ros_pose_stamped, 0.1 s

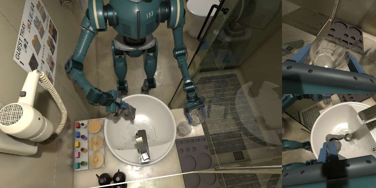R 521 -112 1045, 2 65 -76, 99 -13 -8, 6. L 596 334 875, 84 19 -50, 23 -97 1, 95. Base. Camera 854 -99 1912, -41 8 -91, 13 99 3
right_pose: {position: {x: 0.5211, y: -0.1119, z: 1.0447}, orientation: {x: -0.715, y: -0.606, z: -0.234, w: 0.256}}
right_gripper: {position: 0.0060}
left_pose: {position: {x: 0.5964, y: 0.3340, z: 0.8750}, orientation: {x: -0.861, y: -0.103, z: -0.496, w: 0.051}}
left_gripper: {position: 0.0949}
base: {forward: 0.0000, left: 0.0000, turn_left: 0.000}

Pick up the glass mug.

right_pose: {position: {x: 0.5209, y: -0.1120, z: 1.0450}, orientation: {x: -0.715, y: -0.607, z: -0.234, w: 0.257}}
right_gripper: {position: 0.0022}
left_pose: {position: {x: 0.5956, y: 0.3335, z: 0.8759}, orientation: {x: -0.860, y: -0.105, z: -0.498, w: 0.048}}
left_gripper: {position: 0.0549}
